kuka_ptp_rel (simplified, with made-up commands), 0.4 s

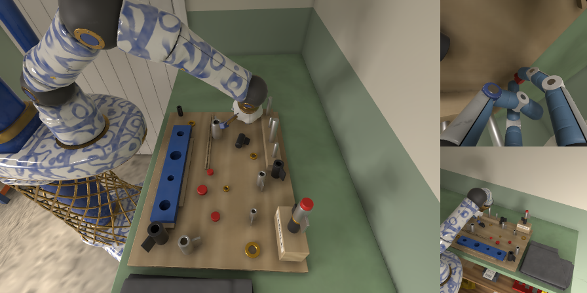R joints 25 51 32 91 15 46 -112, 574 111 884, 0 58 -82, -13 81 57, 23, tips 0 28 102, 12 9 149, -14 8 150. Torso joints 534. Base. Camera 532 -466 1402, -6 64 -76, 100 4 -4

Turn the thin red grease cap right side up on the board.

PTP_REL {A1 2.80, A2 2.71, A3 2.03, A4 -0.93, A5 1.76, A6 1.41, A7 -2.93}
GRIP(8.1)
